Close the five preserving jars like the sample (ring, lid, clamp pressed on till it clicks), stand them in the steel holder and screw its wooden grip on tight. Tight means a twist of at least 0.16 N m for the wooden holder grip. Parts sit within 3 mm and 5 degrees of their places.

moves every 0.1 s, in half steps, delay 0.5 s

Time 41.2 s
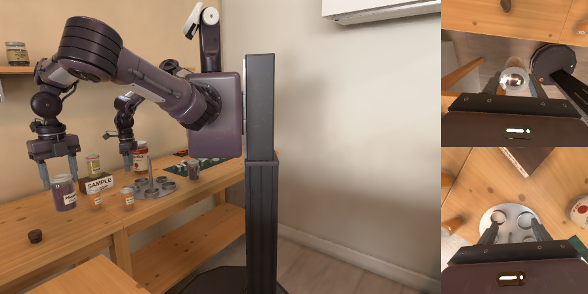C514 R392598548500600500486500599072e442490589 L390567423500600500563500578059e446486376

R524454575
R527448582
R528444586
R527444590
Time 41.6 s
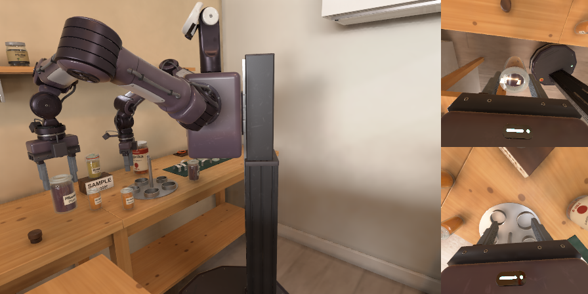C514 R393596550500600500486500599072e445488592 L390567423500600500563499578059e446486376

R529448592
R527460590e553492518
R526474588e543484508
R522482575e531482501
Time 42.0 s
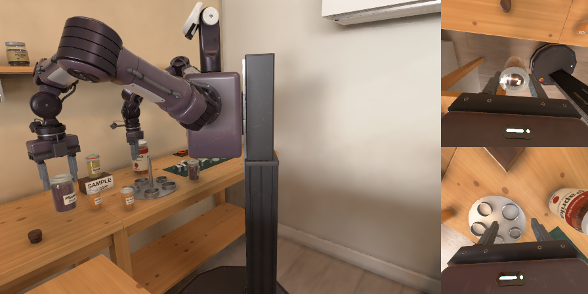C514 R398586567499600500486500599072e460485602 L390567423500600500563500578059e446486376

R518488555e518490500
R512494529
hold
R502498500
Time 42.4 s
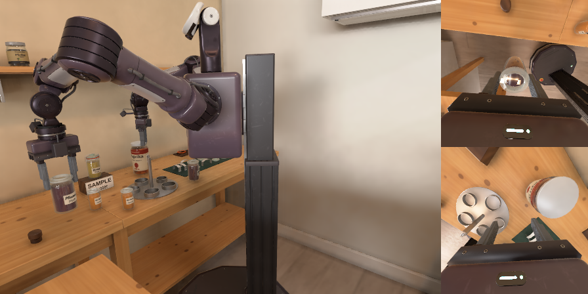C514 R403576586499600499486501599072e474484607 L390567423500600500563500578059e446486376

hold
hold
hold
hold
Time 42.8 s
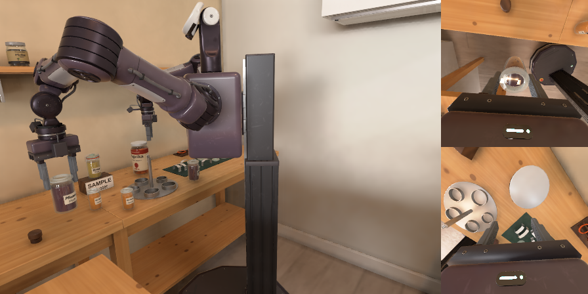C514 R406574596500600499486500599072e477483608 L390567423500600500563500578059e446486376

R502498498
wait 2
B500501501
B499504509
B497511523
B494520539
B491527552
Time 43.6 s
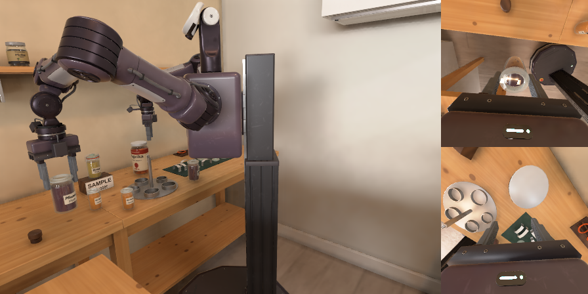C514 R406574596500600500486500599072e477483608 L390567423500600500563500578059e446486376

R505492491 B490532562
B489534568
B488534568
B489532564
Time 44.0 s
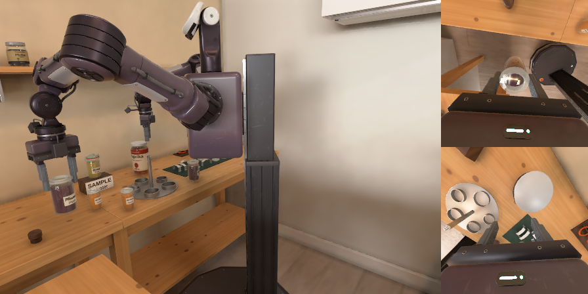C514 R402575589500600499482501598072e470483601 L393567416500600500560500580059e454486368

B491529557
B493523547
B495516533
B497507516
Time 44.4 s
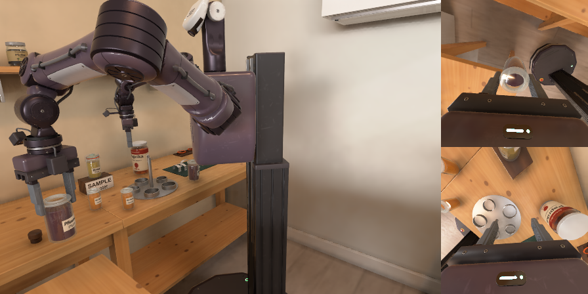C514 R388574551500600500463500593072e453483577 L413567379500600501543499590059e483486345

hold
hold
hold
hold
